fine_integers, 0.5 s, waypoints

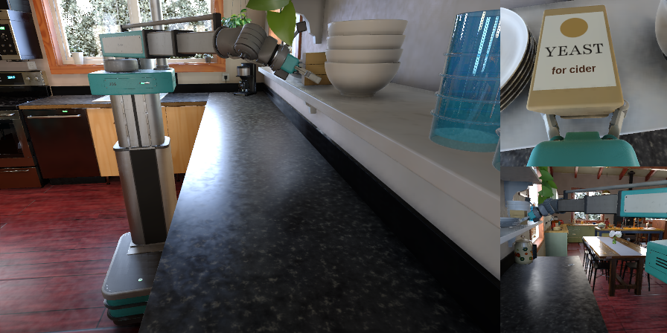R 745 631 1340, 18 87 -47, 98 -20 -1, 50. Camera 1513 307 1418, -91 17 -38, 19 98 -1
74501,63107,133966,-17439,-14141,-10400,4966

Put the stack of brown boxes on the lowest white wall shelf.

74494,63063,133206,-17789,-14371,-10014,4636
